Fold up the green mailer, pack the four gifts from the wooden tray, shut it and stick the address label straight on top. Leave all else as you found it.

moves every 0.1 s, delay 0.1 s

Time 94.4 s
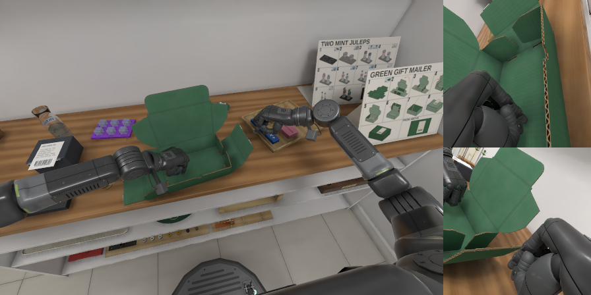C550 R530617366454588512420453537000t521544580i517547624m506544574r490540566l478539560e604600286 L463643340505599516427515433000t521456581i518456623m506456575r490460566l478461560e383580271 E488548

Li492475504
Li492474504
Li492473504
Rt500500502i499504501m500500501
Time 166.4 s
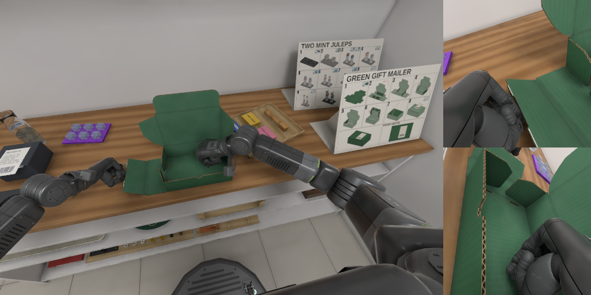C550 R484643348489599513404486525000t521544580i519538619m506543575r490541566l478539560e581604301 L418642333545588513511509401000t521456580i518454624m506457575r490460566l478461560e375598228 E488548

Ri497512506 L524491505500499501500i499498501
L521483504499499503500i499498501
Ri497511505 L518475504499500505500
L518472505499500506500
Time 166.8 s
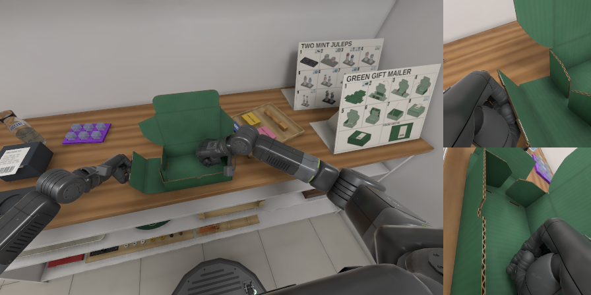C550 R484643348489599513404486525000t521544580i519537619m506543575r490541566l478539560e581604301 L425638334543589513512509401000t521456580i517452625m506457575r490460566l478461560e377601231 E488548

L520472505499500505500
Ri497511505 L524474506500500505500
Ri497510505 L527477506500500505500
L529482506499500506500
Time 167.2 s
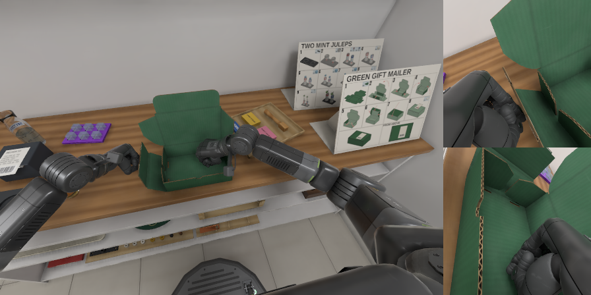C550 R484644348489599513404486525000t521544580i519537619m506543575r490541566l478539560e581604301 L432628336536592513512509401000t521456580i517453624m506457575r490460566l478461560e379602237 E488548

L531485507499500506500
L533488507499499507500i499497501
Ri498509505 L535492507499499508500
L518496503501503508500
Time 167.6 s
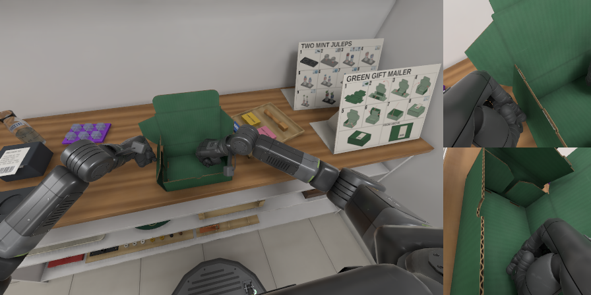C550 R484643348489599513404486525000t521544580i519537619m506543575r490541566l478539560e581605301 L444622338528595512512509401000t521456580i517452625m506457575r490460566l478461560e385604248 E488548

Ri498509504 L488501496505509506500e485490487
L463504491509513504500e465480462
Ri498510504 L456504489511515503500i500501500
L462501490511516502500
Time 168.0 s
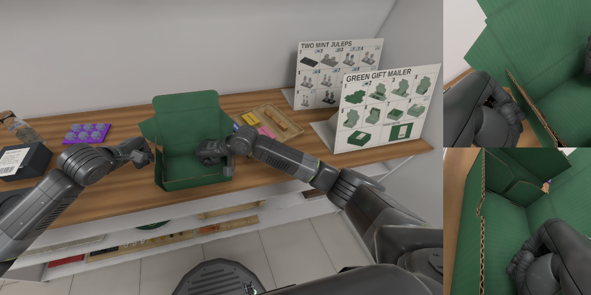C550 R483644348488599512404486525000t521544580i519537619m506543575r490541566l478539560e580605301 L438623337522596517499518402000t521456580i517450625m506457575r490460566l478461560e382602246 E488548

L471496492510516501500
L477494495510516500500i500501500
L479493496510516500500
L478493496510516501500
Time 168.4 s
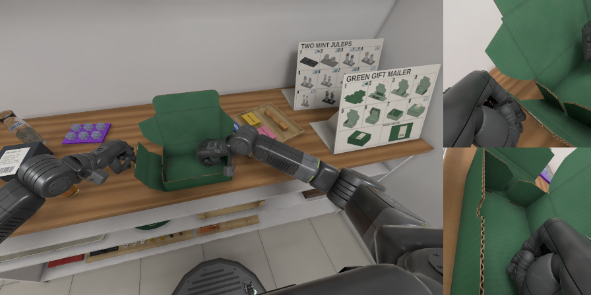C550 R484643348489599513404486525000t521544580i519537619m506543575r490541566l478539560e581605301 L427621334525593525478531408000t521456580i517452625m506457575r490460566l478461560e371592233 E488548

L478492496510516501500
Ri498509505 L478492496510516501500
L478493496510516500500
Ri498509504 L483493498509513500500
